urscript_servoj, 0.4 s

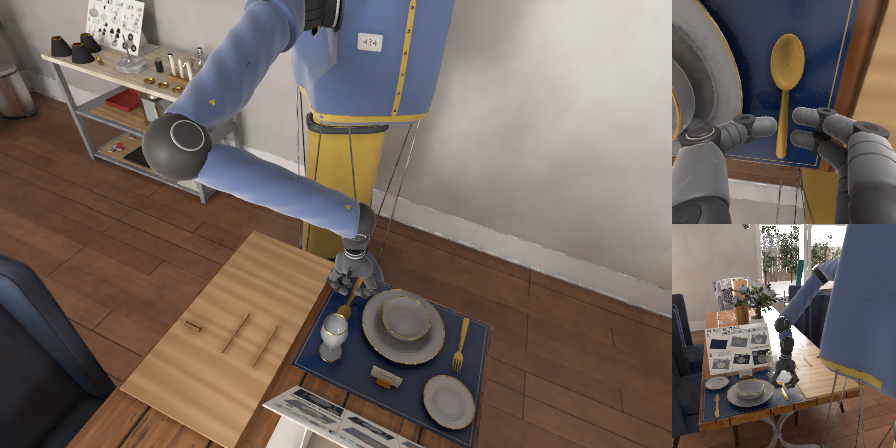R joints 77 32 -122 116 -52 -28 -69, 525 -103 793, 5 8 -100, -55 -83 -9, 16, tips 0 -20 158, 15 19 160, -15 19 160. Torso joints 889. Camera 1159 -369 1758, -68 20 -70, 18 98 10
servoj([1.3403, 0.5540, -2.1335, 2.0169, -0.9150, -0.4921, -1.2123])
rq_move(228)
set_thumb([0.000, -0.020, 0.158])
set_index([0.015, 0.019, 0.160])
set_middle([-0.015, 0.019, 0.160])
set_torso([0.889])

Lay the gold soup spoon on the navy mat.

servoj([1.4345, 0.5957, -2.1255, 2.1433, -1.0204, -0.4559, -1.1076])
rq_move(230)
set_thumb([0.000, -0.019, 0.159])
set_index([0.015, 0.018, 0.160])
